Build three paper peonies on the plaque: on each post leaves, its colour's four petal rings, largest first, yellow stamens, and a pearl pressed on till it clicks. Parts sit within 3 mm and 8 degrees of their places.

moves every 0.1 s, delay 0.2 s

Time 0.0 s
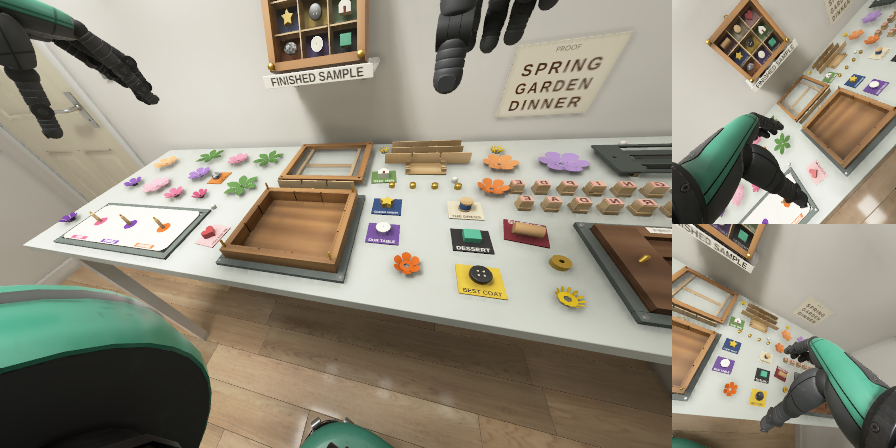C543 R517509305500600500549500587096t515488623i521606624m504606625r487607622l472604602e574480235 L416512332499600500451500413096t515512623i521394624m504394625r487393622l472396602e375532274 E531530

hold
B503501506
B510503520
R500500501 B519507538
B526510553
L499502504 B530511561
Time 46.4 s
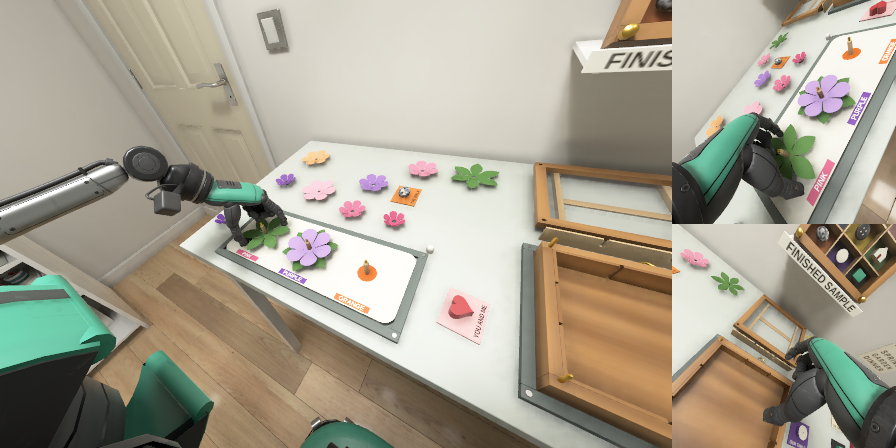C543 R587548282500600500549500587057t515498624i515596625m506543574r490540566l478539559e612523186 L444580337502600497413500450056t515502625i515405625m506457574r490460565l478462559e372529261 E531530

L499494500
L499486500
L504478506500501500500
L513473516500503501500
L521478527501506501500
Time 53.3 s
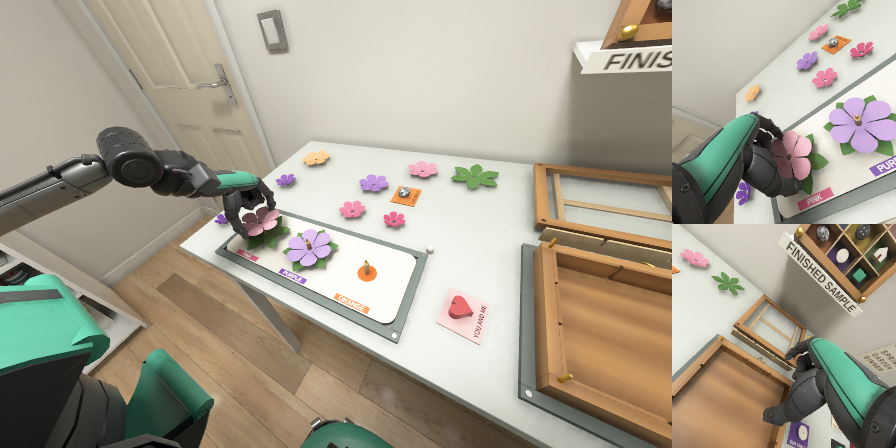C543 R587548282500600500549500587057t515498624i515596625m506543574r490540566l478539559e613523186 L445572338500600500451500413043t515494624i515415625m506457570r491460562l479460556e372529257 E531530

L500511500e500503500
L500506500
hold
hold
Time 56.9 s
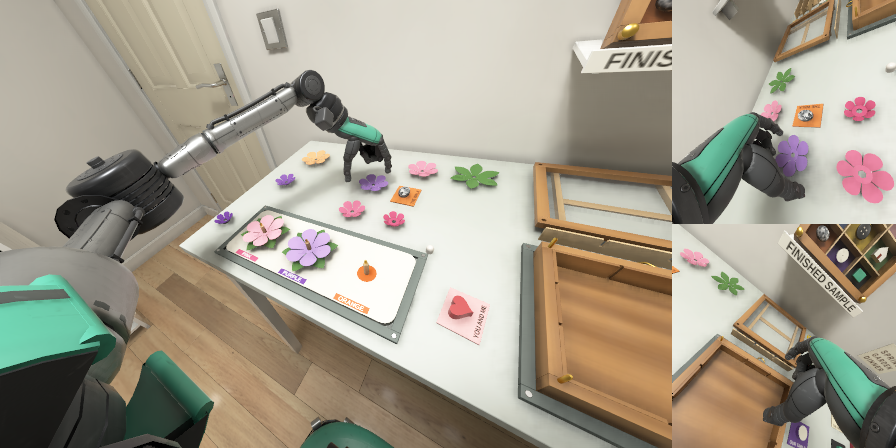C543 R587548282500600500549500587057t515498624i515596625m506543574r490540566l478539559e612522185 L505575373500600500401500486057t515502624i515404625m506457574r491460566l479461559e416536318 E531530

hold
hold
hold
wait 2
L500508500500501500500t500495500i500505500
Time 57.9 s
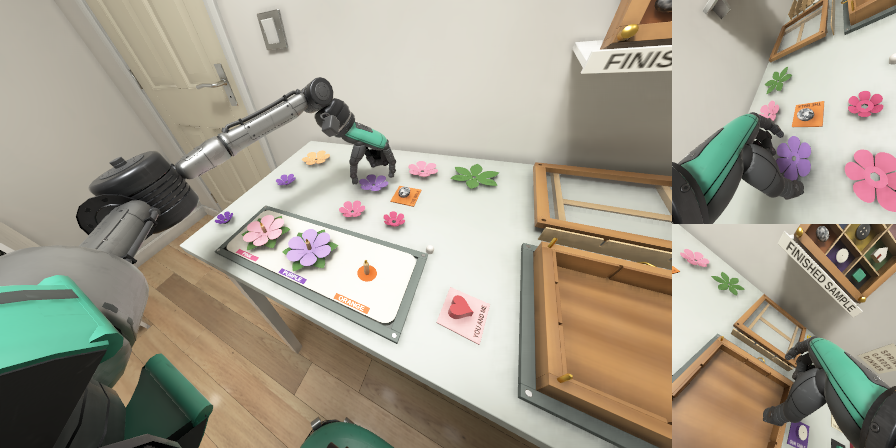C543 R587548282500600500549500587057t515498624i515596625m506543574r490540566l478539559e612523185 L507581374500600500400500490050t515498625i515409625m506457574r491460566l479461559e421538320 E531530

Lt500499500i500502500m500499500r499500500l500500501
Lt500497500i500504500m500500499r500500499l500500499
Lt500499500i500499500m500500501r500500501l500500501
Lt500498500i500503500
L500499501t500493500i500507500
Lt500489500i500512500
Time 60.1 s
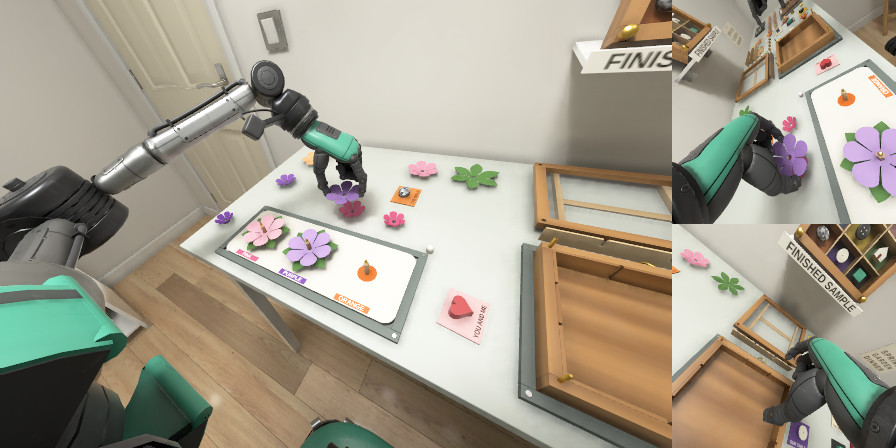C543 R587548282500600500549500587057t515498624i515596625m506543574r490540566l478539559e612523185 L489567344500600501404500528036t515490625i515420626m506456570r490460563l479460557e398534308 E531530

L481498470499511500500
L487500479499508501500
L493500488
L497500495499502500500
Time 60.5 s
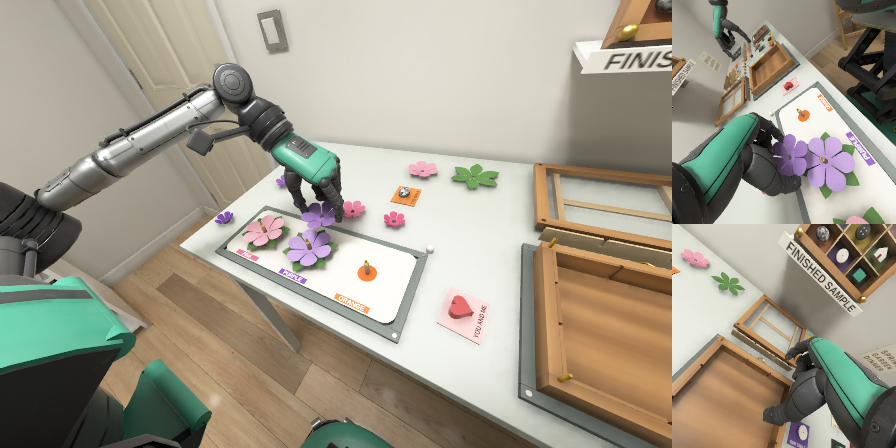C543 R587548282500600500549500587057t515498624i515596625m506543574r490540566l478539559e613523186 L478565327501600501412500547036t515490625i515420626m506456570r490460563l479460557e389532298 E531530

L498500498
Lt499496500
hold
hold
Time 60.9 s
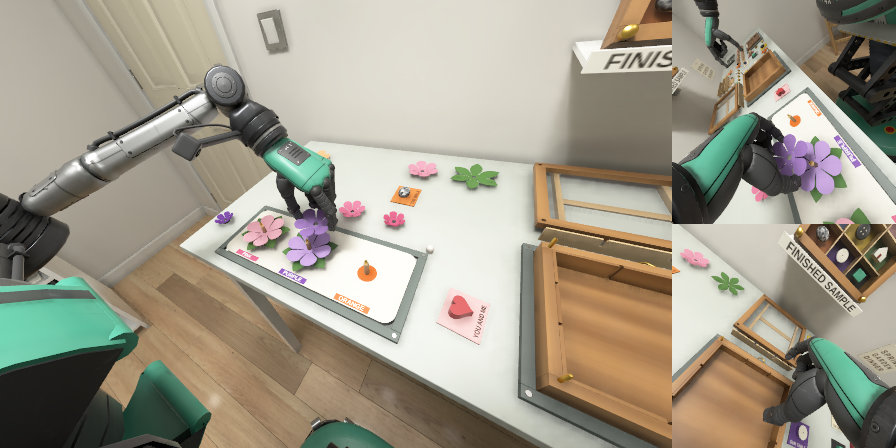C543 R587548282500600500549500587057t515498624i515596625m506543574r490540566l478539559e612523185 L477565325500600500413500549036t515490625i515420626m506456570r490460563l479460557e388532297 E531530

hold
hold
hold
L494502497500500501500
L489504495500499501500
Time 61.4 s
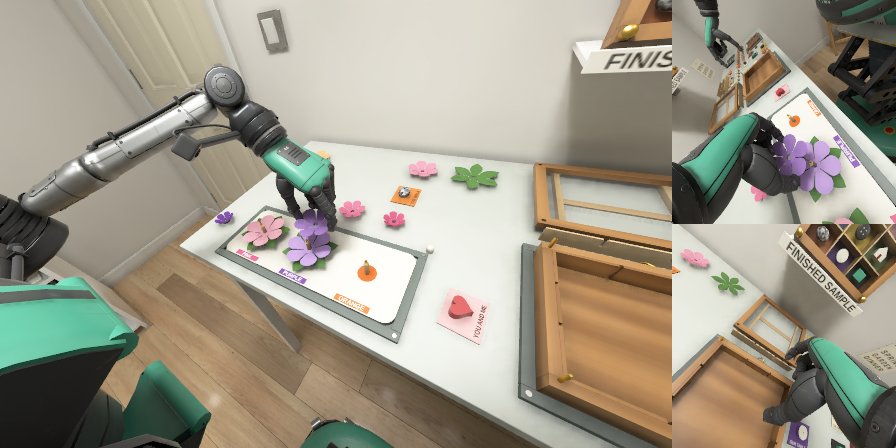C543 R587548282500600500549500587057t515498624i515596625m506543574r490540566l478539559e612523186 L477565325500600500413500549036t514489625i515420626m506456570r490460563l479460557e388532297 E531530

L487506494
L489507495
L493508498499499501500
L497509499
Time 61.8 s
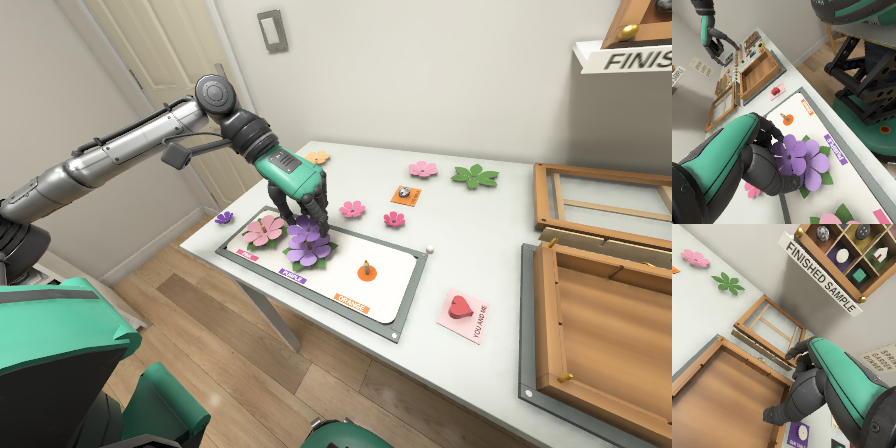C543 R587548282500600500549500587057t515498624i515596625m506543574r490540566l478539559e613523186 L472568323499600500413500548035t514489625i515420626m506456570r490460563l479460557e384531292 E531530

L499510500500500500500
L500510499
L500511499
L500512500
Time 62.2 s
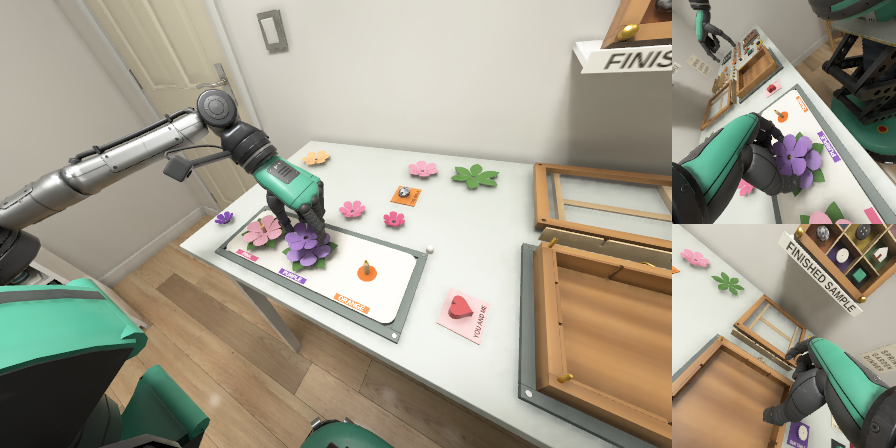C543 R587548282500600500549500587057t515498624i515596625m506543574r490540566l478539559e612523186 L471572323499600499412500548035t514489625i515420626m506456570r490460563l479460557e383531291 E531530

L500509500
hold
Lt501498500i500503500
hold
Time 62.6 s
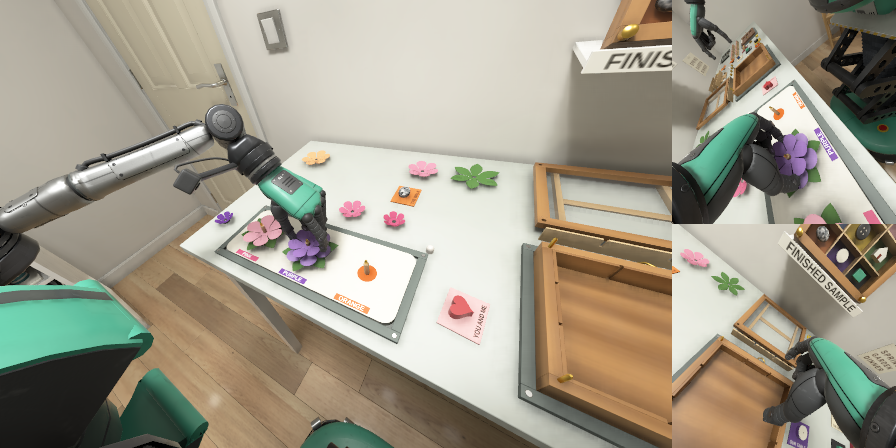C543 R587548282500600500549500587057t515498624i515596625m506543574r490540566l478539559e612523185 L471576322499600499412500548035t514489625i515420626m506456570r490460563l479460557e383531291 E531530

Li500502500
Lt500499500i500501500
L500499500t499500500i500499500
Lt499501500i500498500
Lt499502500i500498500
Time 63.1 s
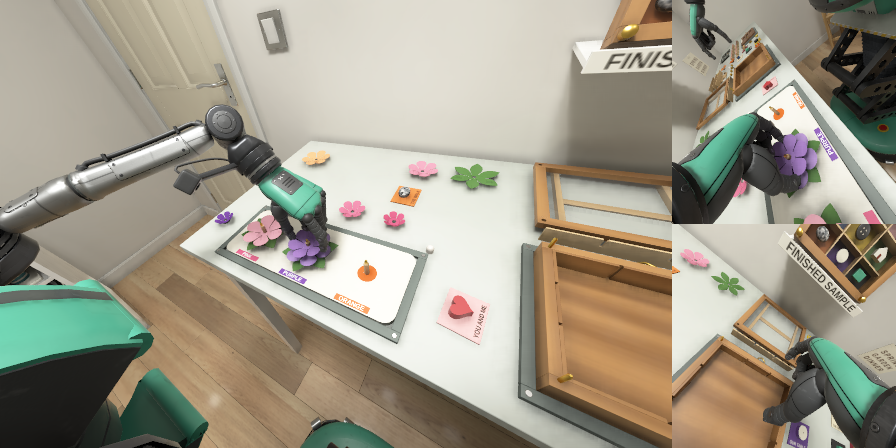C543 R587548282500600500549500587057t515498624i515596625m506543574r490540566l478539559e612523186 L471576323499600499412500548036t515489625i515420626m506456570r490460563l479460557e383531291 E531530

Lt500503500i500497500
Lt500506500i500493500m500500501r500500501
Lt500509500i500490500m500500502r500500502l500500502
Lt501506500m500500503
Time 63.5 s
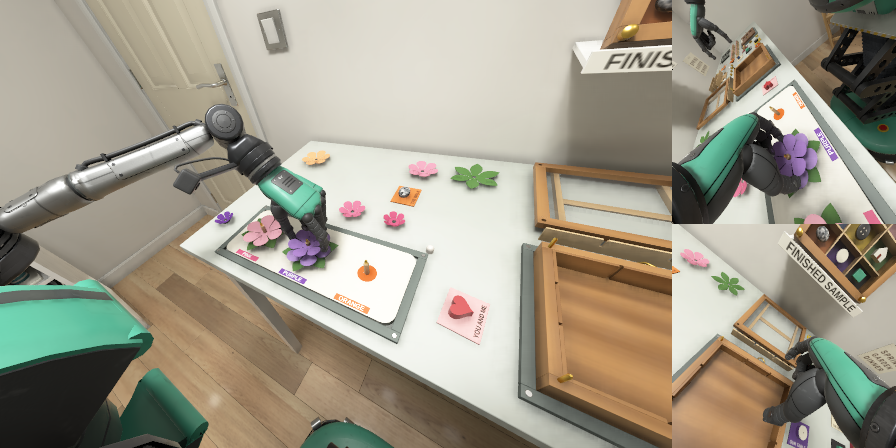C543 R587548282500600500549500587057t515498624i515596625m506543574r490540566l478539559e612523186 L471576323499600499412500548040t514492625i515417626m506456570r490460563l479460557e383531291 E531530

Lr500500502
L501498501m500500502l500500501
L505491503500498500500r500500501
L512485506500496500500
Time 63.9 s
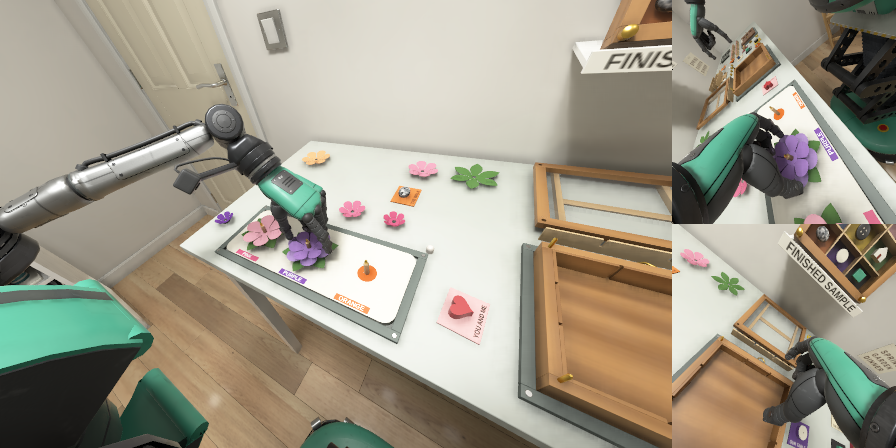C543 R587548282500600500549500587057t515498624i515596625m506543574r490540566l478539559e612523186 L471576323499600499412500548051t515498625i515408626m506457573r490460565l478460559e383531291 E531530

L526487512500492500500
L539493518500488500500e523504529
L546497522500486500500e528504531
L547497523501486500500
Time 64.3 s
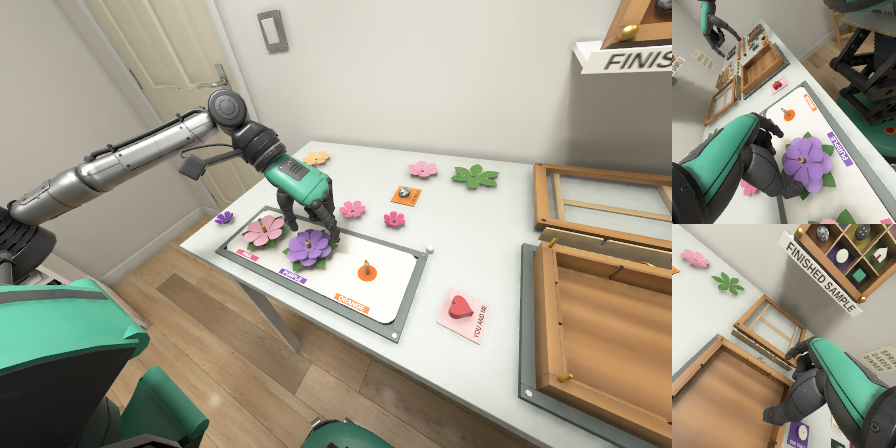C543 R587548282500600500549500587057t515498624i515596625m506543574r490540566l478539559e613523186 L479571327499600499408500540051t515498625i515408626m506457574r490460566l478460559e390533299 E531530

L547498523501485500500
L547497523501485499500
L547498523501485499500
L547499523501485500500
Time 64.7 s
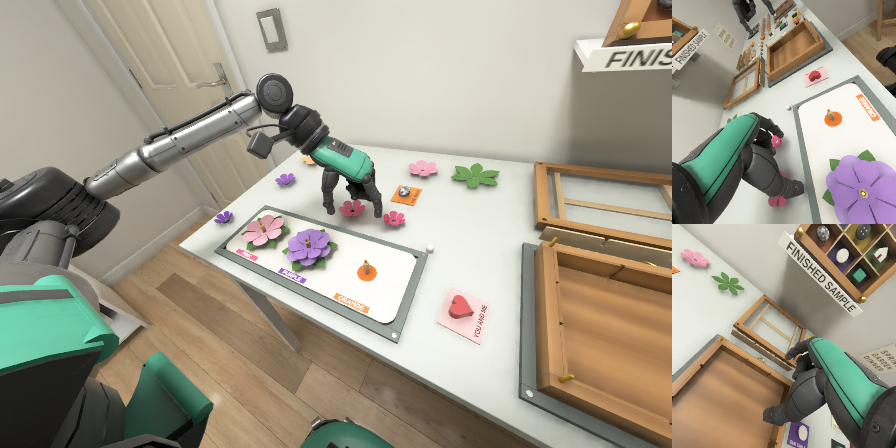C543 R587548281500600500549500587057t515498624i515596625m506543574r490540566l478539559e612522185 L499570336499600499402499520051t515498625i515408626m506457574r490460566l478460559e403534311 E531530

L548500523501485500500
L548500523501485499500e540497516
L547500523501485499500e541495513
L547500523501485499500e543495511
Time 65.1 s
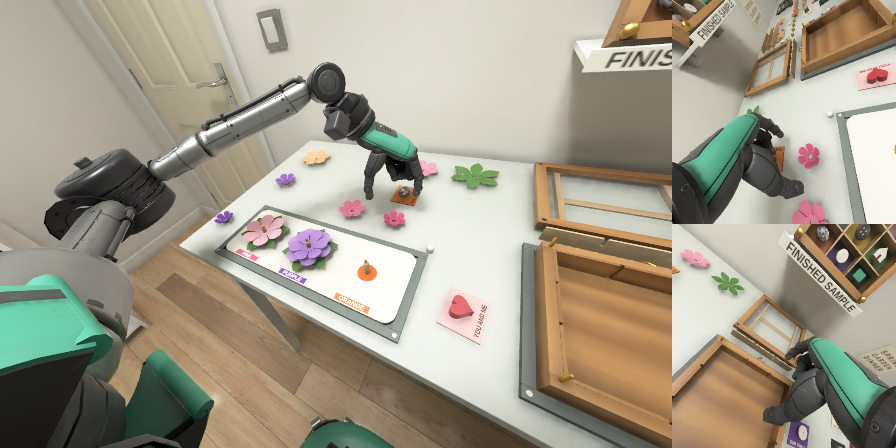C543 R587548281500600500549500587057t515498624i515596625m506543574r490540566l478539559e612522185 L519570346499600499400499499051t515498625i515408626m506457574r490460566l478460559e421534320 E531530

L547501522501485499500e545496509
L547503523501485500500e547496506
L547506523501485500500e549497502
L547509523502486499500e550498498
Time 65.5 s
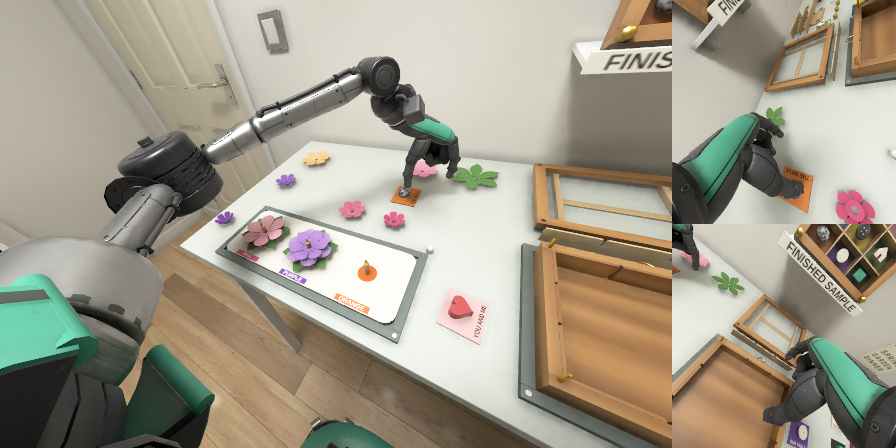C543 R587548282500600500549500587057t515498624i515596625m506543574r490540566l478539559e612523186 L539570356499600499403499477051t515498625i515408626m506457574r490460566l478460559e440532324 E531530

L545510522502486499500
L542510521501487500500
L533509517501489500500
L522506511501492499500
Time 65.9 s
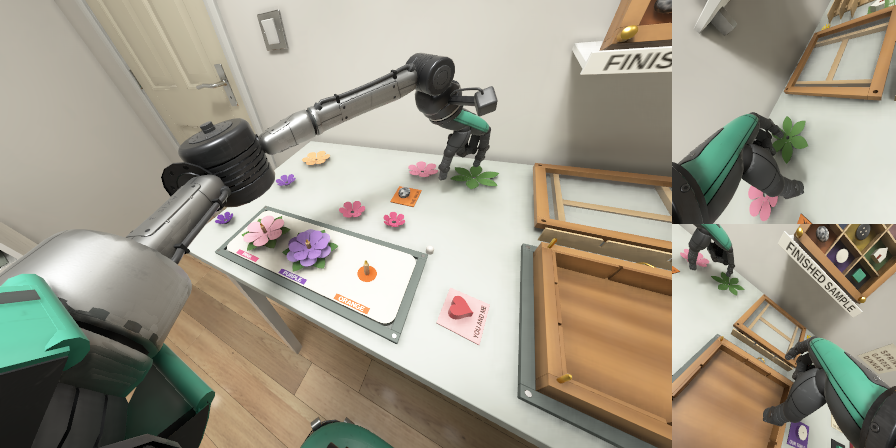C543 R587548282500600500550500587057t515498624i515596625m506543574r490540566l478539559e613523186 L559574366500600499409499458051t515498625i515408626m506457574r490460566l478460559e463532322 E531530

L511503507
L504501504501498500500
L501500501501499500500
hold
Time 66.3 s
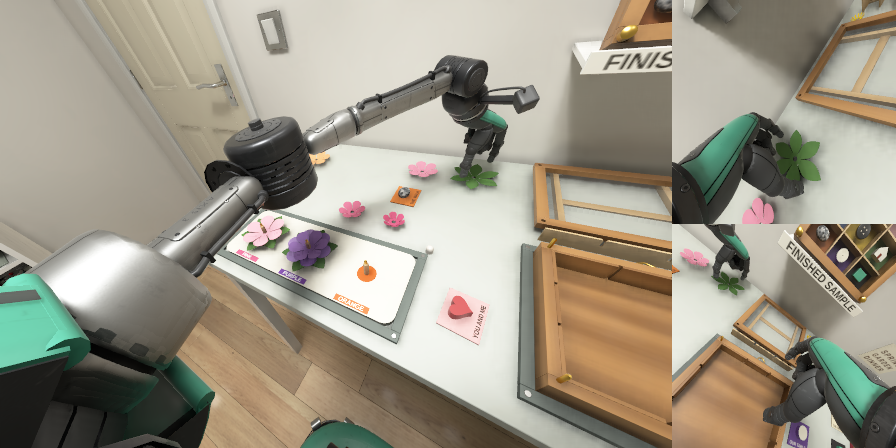C543 R587548282500600500549500587057t515498624i515596625m506543574r490540566l478539559e612523186 L567576370500600499413500450051t515498625i515408626m506457574r490460566l478460559e472533319 E531530

hold
hold
hold
L500509501500501501500
L499518501
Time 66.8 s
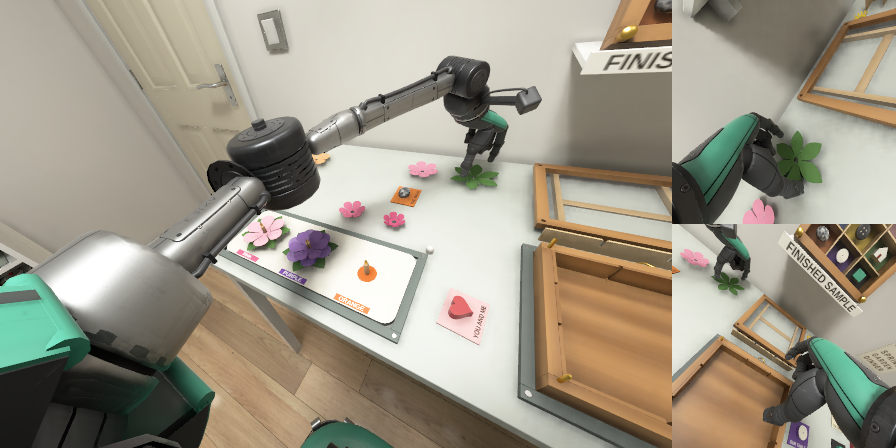C543 R587548282500600500549500587057t515498624i515596625m506543574r490540566l478539559e612523186 L567576370500600500414500449051t515498625i515408626m506457574r490460566l478460559e471533319 E531530

L500520500
L499516500
L500508500
L499504500
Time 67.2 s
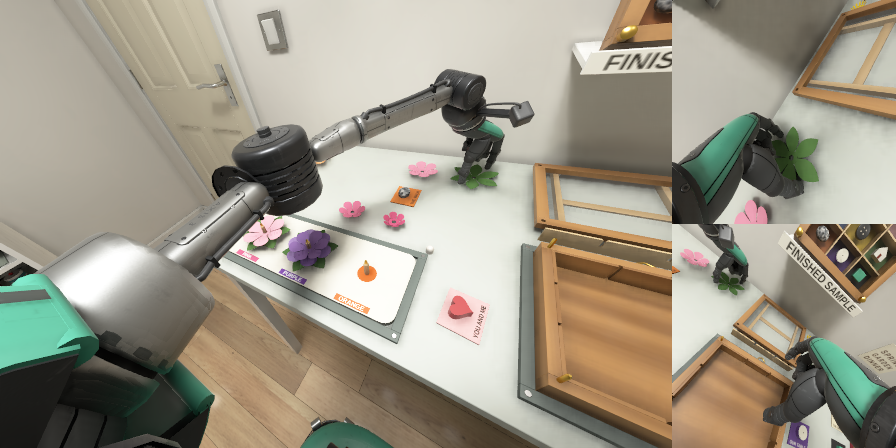C543 R587548282500600500549500587057t515498624i515596625m506543574r490540566l478539559e612523185 L567583370499600500413499450051t515498625i515408626m506457574r490460566l478460559e472536319 E531530

L499504500499500501500t500499500i500502500m500500499
Lm500500498r500500498l501500499
Lm500500497l501500498
Lt500498500i500503500r500500497
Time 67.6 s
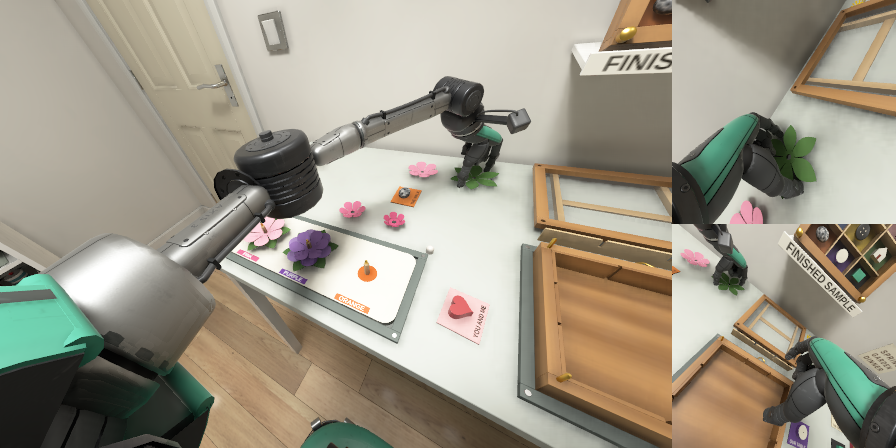C543 R587548282500600500549500587057t515498624i515596625m506543574r490540566l478539559e613523186 L567583370500600500413500450051t515498625i515408625m506457574r490460566l478460559e472536319 E531530

Lt500497500i500504500m500500498r500499498l500500498
L499504501m500500498r500499498
Lt501496500i501505501r500499498l500500498
L499503500i501505501m500500498
L499495500
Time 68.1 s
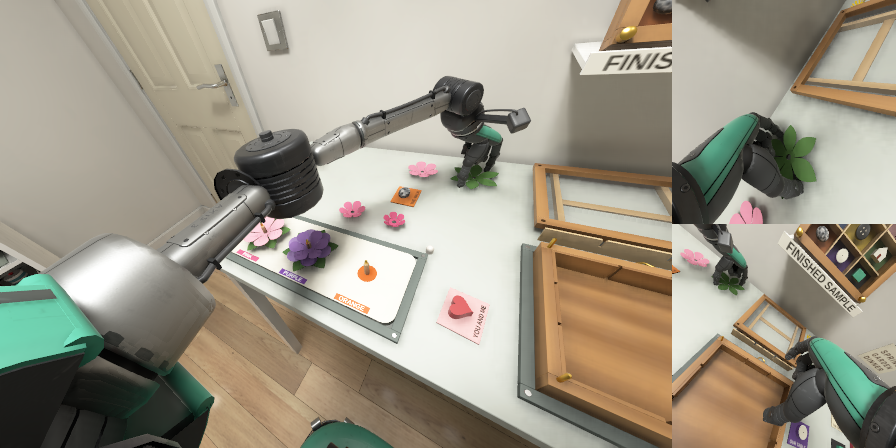C543 R587548282500600500549500587057t515498624i515596625m506543574r490540566l478539559e613523186 L567583370500600500413499450050t515498625i515408625m506456570r490459562l479460556e472536319 E531530

L497487497500501501500t500497500i500506500
L486482486500507500500t500497500i500504500e476491510
L473484474500513500500t500497500i500503500
L464486467500517500500t500499500i500501500m500500506r500501505l500501505
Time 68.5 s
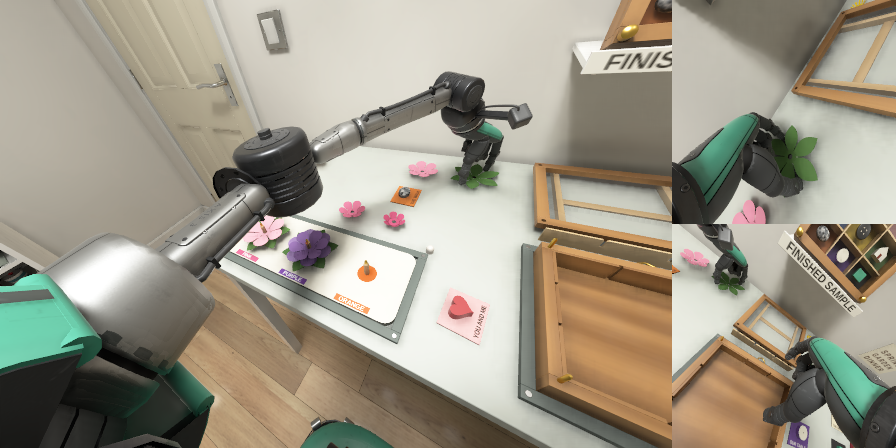C543 R587548282500600500549500587057t515498624i515596625m506543574r490540566l478539559e612523185 L566580369499600500412499452044t515494625i515413626m506456568r490459561l479460555e468534320 E531530

L467487468499516500500t500496500i500503500
L480493481499510500500i500503500
Li500504500
Lt500496500i500504500
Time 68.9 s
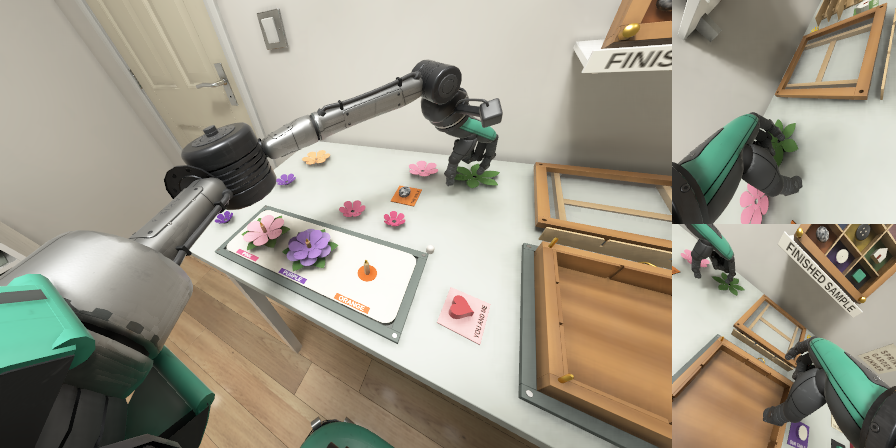C543 R587548282500600500549500587057t515498624i515596625m506543574r490540566l478539559e613523185 L554574357499600500404500471039t515491625i515416626m506457574r490460565l478461559e451534324 E531530

Li500504500
Lt500497500
Lt500499500i500503500l501500499
L504499504500498500500t500501500i500501500
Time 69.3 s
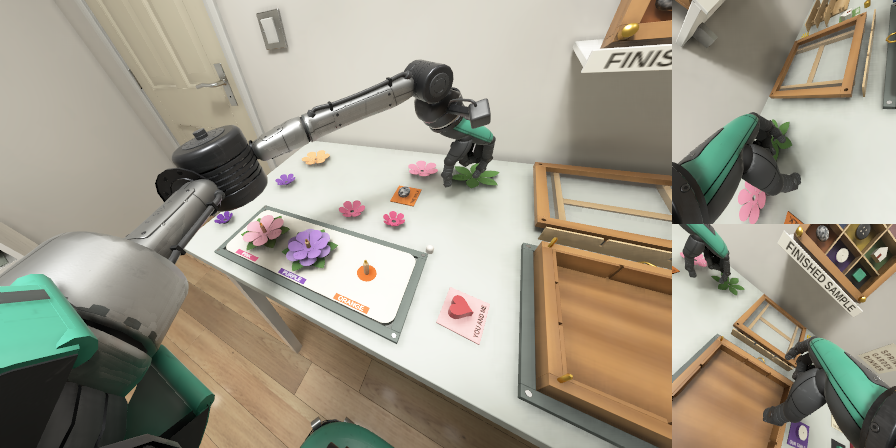C543 R587548282500600500549500587057t515498624i515596625m506543574r490540566l478539559e612523185 L553574356499600500404499473032t515486625i515421626m506456574r490460566l478461560e450534324 E531530

L512498511500494500500t500506500i500495500
L521499519500490500500t500510500i500488500
L529501526500487500500t500511500i500487500
L528504525501487499500
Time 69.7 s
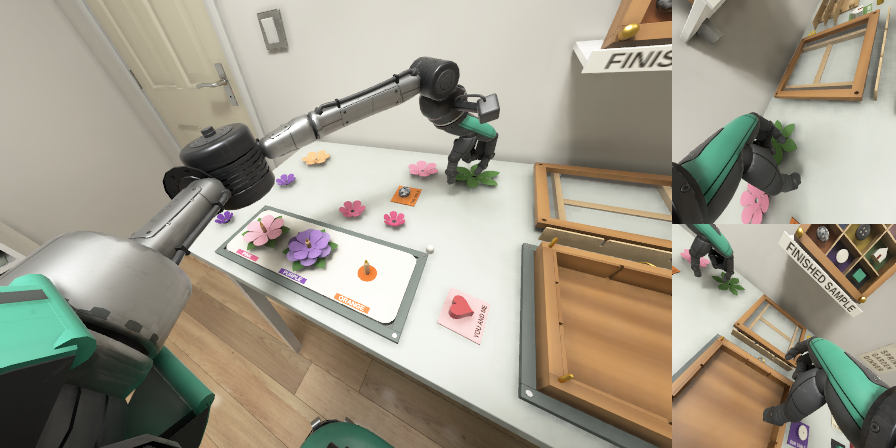C543 R587548282500600500549500587057t515498624i515596625m506543574r490540566l478539559e613523186 L556574360499600499405499467036t515489625i515420626m506456574r490460566l479461559e453534323 E531530

L521505519501490499500
L512504513501493500500
L506502507501496500500
L503500503
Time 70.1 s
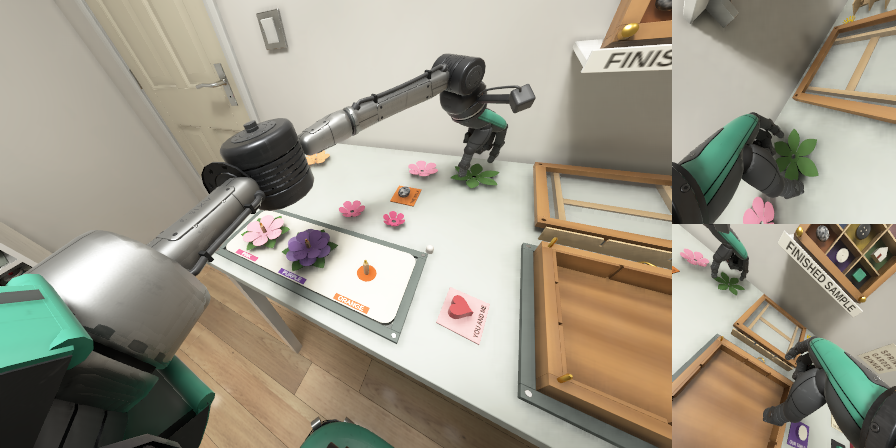C543 R587548282500600500549500587057t515498624i515596625m506543574r490540566l478539559e612522186 L567576369499600499412499452051t515499625i515409626m506456574r490460566l479461559e471533319 E531530

L501500501
hold
hold
hold
hold
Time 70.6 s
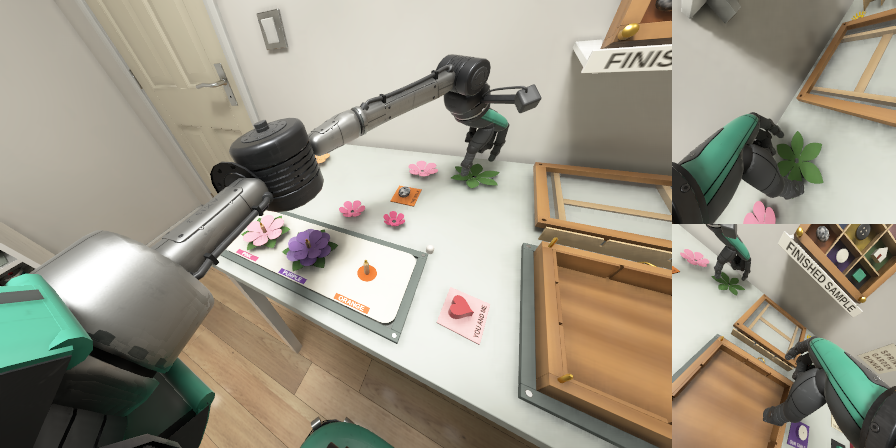C543 R587548282500600500549500587057t515498624i515596625m506543574r490540566l478539559e612523186 L568576370500600500413500451051t515499625i515409626m506456574r490460566l479461559e472533319 E531530

L499509500
L498518500
L498520500
L499515500
L500509500
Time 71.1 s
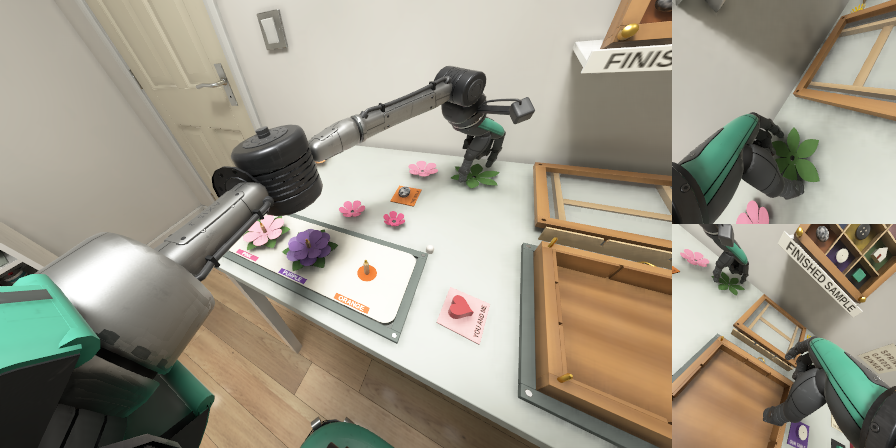C543 R587548282500600500549500587057t515498624i515596625m506543574r490540566l478539559e612523185 L567582370500600500413500451051t515499625i515409626m506456574r490460566l479461559e471536319 E531530

hold
Lt500497500i500502500m500500499
Lt500496500i500503500m500500497r500500498l500499498
Lr500500497
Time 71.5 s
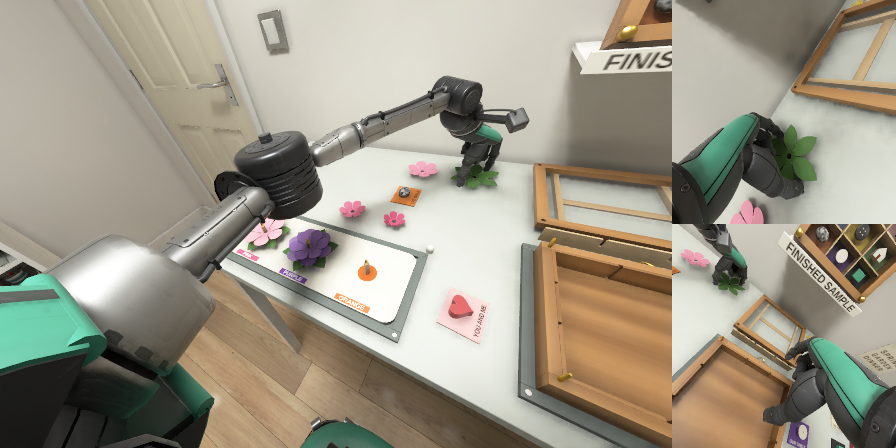C543 R587548282500600500549500587057t515498624i515596625m506543574r490540566l478539559e613523186 L567583370500600500413500451051t515499624i515409626m506456574r490460566l479461559e472537319 E531530

Lt500495500i500504500m500500497l500500498
L500504499m500500497r500500497l500500498
hold
L500503500t501494501i501505501r500499498
L499495500e499494501
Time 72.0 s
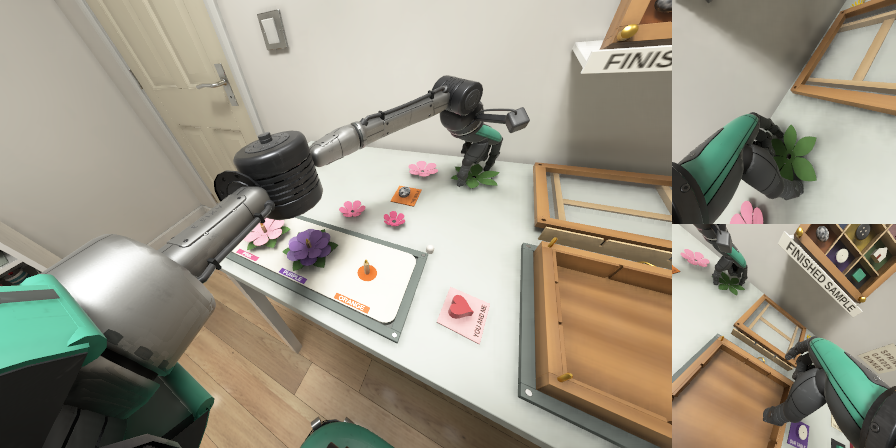C543 R587548282500600500549500587057t515498624i515596625m506543574r490540566l478539559e613523186 L567583370500600500413500451050t514498624i514409625m506456570r490460562l479461556e472537319 E531530

L497487498499501500500
L486483487500506500500i500502500m500500499l500499499
L474484474500513500500
L465485467500517500500
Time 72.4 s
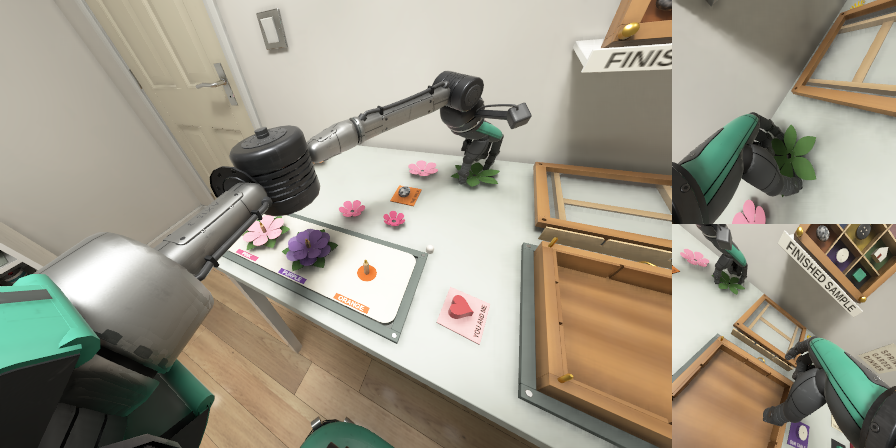C543 R587548281500600500549500587057t515498624i515596625m506543574r490540566l478539559e612522185 L566581370500600500413500451043t515493625i515413626m506456569r490459561l479461556e470535319 E531530

L462485464500519500500t500499500i500501500e450498508
L461486462500519500500e453497505
L461486462499519500500e456499501
L461488462499520501500i500502500e459501498
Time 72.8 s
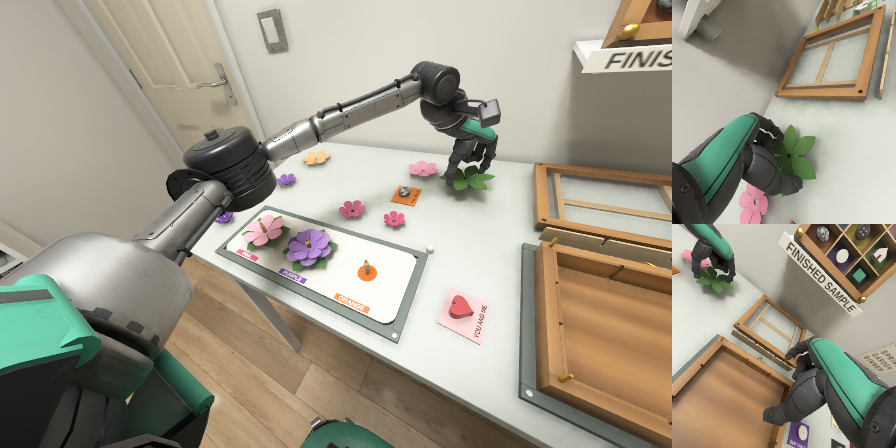C543 R587548282500600500549500587057t515498624i515596625m506543574r490540566l478539559e613523185 L552574355500600501403500475043t516493625i515413626m506456568r490459561l478460555e446534324 E531530

L461489462499520501500
L461491462499520501500t499498500
L461492462499520500500
L461493462499520500500
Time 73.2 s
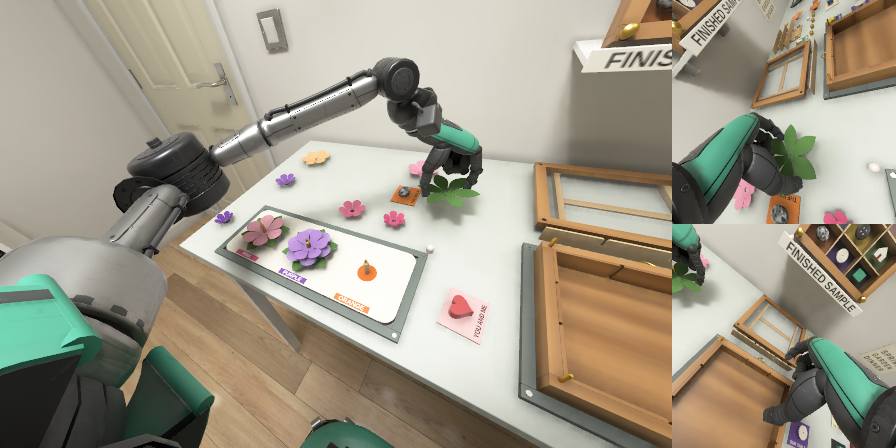C543 R587548281500600500549500587057t515498624i515596625m506543574r490540566l478539559e612522185 L536569339500600501400500502042t516493625i515414626m506456568r490459561l478460555e429535322 E531530

L461494462499519501500e467499489
L461496463499519501500e469497488
L463498465499519501500
L471499472499515500500
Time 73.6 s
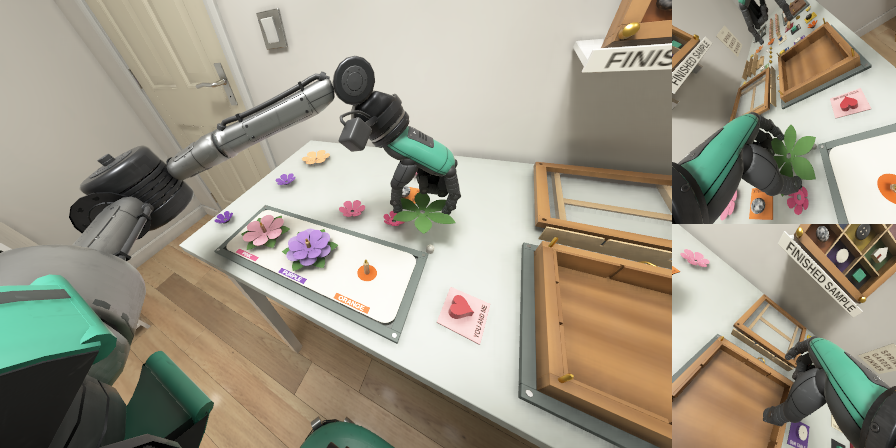C543 R587548282500600500549500587057t515498624i515596625m506543574r490540566l478539559e612523185 L519566323500600501404500530042t515492625i515414626m506456568r490459561l478460555e415535318 E531530

L480499480499510500500
L489500489499506501500
L495500495500503501500
hold
